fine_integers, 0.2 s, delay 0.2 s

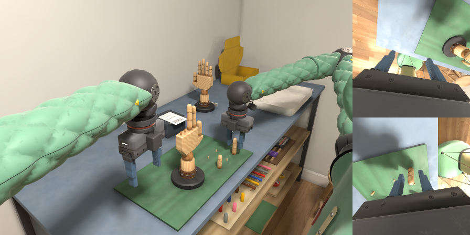R 472 -354 59, 0 0 -100, -99 11 0, 38. L 534 102 206, 0 0 -100, 0 -100 0, 81. Camera 180 493 603, 50 -75 -44, -84 -54 -3
47203,-35434,5898,20935,-23423,-26,3780,53355,10236,20600,-31391,4,-18,8140

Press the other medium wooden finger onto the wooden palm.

47251,-35417,5874,20936,-23419,-43,0,53357,10212,20605,-31398,4,-16,8140
